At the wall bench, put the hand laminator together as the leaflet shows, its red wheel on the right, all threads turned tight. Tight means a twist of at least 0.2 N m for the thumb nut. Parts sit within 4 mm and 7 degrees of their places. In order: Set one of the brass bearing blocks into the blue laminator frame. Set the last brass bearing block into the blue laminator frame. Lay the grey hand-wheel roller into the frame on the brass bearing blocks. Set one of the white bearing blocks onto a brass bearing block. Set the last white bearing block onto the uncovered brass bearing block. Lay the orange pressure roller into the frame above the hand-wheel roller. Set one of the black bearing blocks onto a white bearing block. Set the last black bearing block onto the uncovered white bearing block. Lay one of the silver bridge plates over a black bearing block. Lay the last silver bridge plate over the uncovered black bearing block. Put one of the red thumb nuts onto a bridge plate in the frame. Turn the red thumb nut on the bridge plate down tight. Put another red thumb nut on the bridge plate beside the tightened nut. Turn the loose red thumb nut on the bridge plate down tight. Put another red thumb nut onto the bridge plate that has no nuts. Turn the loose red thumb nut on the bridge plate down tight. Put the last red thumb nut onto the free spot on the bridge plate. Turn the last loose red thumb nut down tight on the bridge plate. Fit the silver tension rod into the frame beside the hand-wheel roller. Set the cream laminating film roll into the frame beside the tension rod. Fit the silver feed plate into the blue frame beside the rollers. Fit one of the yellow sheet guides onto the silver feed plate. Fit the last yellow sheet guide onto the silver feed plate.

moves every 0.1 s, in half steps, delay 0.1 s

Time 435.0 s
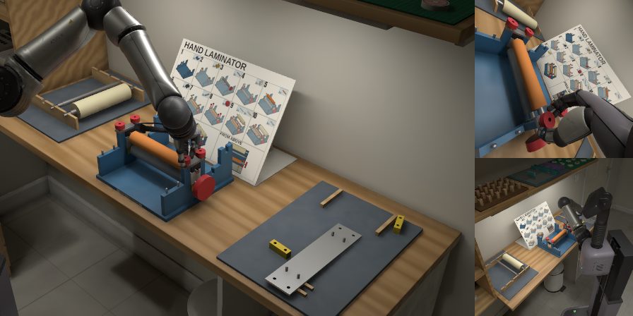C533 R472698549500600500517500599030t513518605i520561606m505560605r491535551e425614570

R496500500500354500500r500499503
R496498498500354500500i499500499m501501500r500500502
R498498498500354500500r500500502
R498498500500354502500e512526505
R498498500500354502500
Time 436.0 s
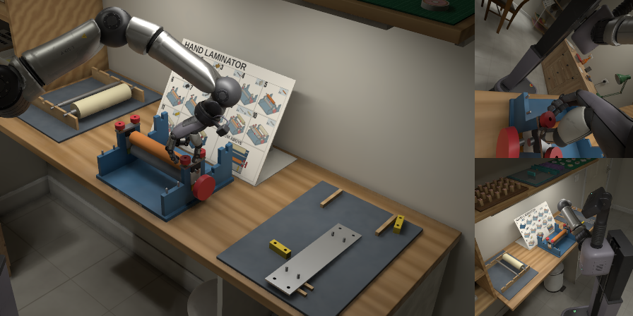C533 R471699549500600500400500502030t513518605i520561605m506561605r492534555e431624570

hold
R498498500
Rt500505500i500497500m500496500
Rt500506500i500496500m500495500
R498498500500502500500m500495500
R498498500500504500500t500501500i500496500m500496500
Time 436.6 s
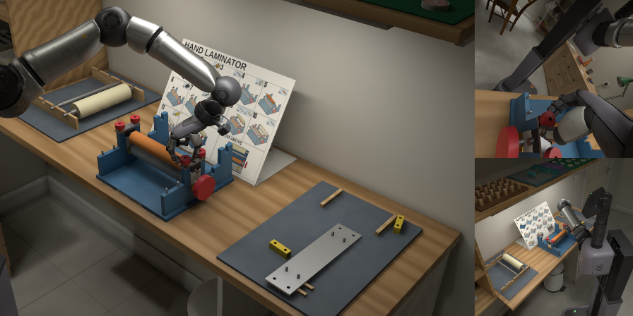C533 R472699549500600500400500501024t513521605i520558605m506557605r492534555e431624570

R498498500500508500500t501508498i500498500m499497499
R498498500500516500500t502522492i499491497m499490496r500500498
R498498500500526500500t504534485i498485495m499485493
R496498500500546500500t504531486i498486495r500500497e509500481
R496498500500568500500t504529488
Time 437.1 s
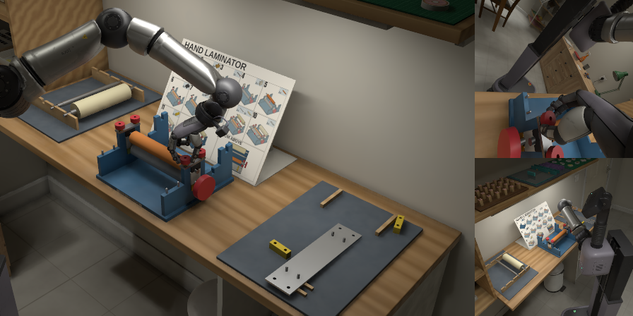C533 R472699549500600500401500510019t512525604i520556605m505555605r492534554e431624569

R496498500500600500500t503526489i498487496m500487494r500500498
R496498500500626500500t503524491i499488497m500488496r500500498e504488478
R496498500500644500500t503521492i499491497m500490496r500500498
R496498500500652500500t502519494i499492498m500492497r500500498
R496498500500654500500t502516495i499494498m500493497r500500498e476464506
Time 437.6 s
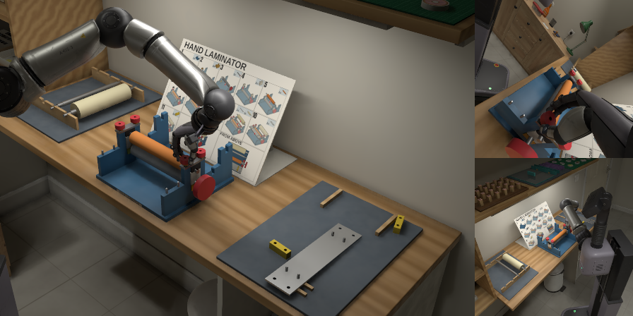C533 R472699549500600500432500573019t512524604i520556605m505555605r492534551e432623565

R496498502500656500500t502514496i499495499m500494498r500500498
R496498502500656498500t503513496i499496499r500501498
R498498502500656498500m499495498
R498498502500656498500t504515496i499495499m499494498r500501499e439456547
R498498502500656500500t503518494i499493498m499492497r500501499
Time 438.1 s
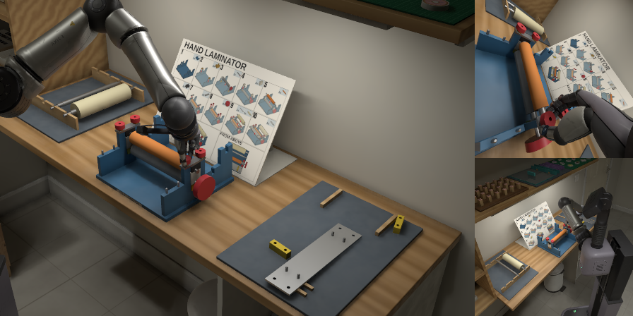C533 R472699549500600500528500596020t512523604i520556605m505555605r492535548e426615569

R496498502502656500500t503522493i499492498m500491497
R496498502500656500500r500501499
R496498502500656498500
R496498502500648498500t503520494m500492497
R496498502500610498500t504519494i498494498m500493497
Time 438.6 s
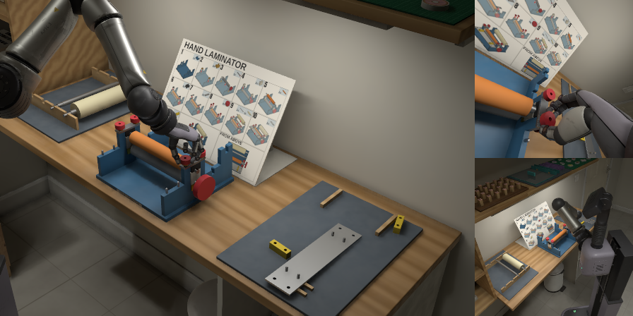C533 R472699549499600500597501525019t512523604i520555605m505555605r492536547e411609581

R498498502500566498500t504517495
Rt504515495i499495498m499493497
hold
R498496502t503517495i499494498
Rt503521494i499492498m500491497
